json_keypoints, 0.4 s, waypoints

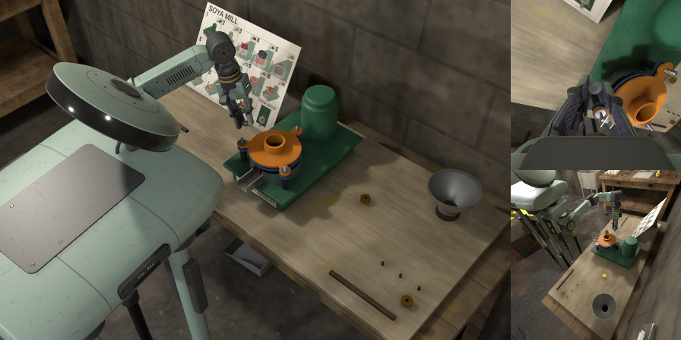R 639 133 180, 6 -20 -98, 34 -92 21, 21. Base. Camera -312 -705 1285, 53 45 -72, 61 -79 -5
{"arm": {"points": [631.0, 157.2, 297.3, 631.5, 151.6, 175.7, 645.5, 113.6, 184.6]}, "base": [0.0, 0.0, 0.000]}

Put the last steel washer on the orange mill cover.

{"arm": {"points": [683.3, 75.6, 319.9, 683.4, 64.8, 198.7, 685.0, 25.8, 208.9]}, "base": [0.0, -0.2, 0.000]}
